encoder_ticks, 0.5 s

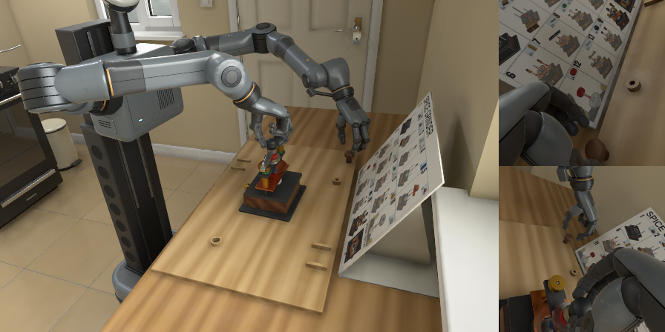R joints 102 69 -86 106 110 -50 2, 599 -81 190, -1 -1 -100, 59 81 -1, 19, tips 16 30 123, 25 65 124, 6 66 124, -13 41 62. L joints 83 63 -84 86 90 -44 14, 715 193 75, 0 0 -100, -87 49 0, 41, tips 16 -18 124, 26 -76 125, 6 -76 125, -13 -40 66. Torso joints 584. Base. Camera 1004 -778 610, -48 71 -52, 85 53 -7
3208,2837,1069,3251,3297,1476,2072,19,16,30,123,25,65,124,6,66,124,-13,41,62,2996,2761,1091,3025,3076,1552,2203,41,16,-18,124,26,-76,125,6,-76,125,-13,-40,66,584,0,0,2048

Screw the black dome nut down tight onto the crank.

3331,2785,920,3372,2913,1317,2979,4,19,45,119,24,56,122,6,57,120,-13,42,57,2995,2762,1091,3027,3074,1554,2203,42,16,-18,124,26,-76,125,6,-76,125,-13,-40,66,585,0,0,2048
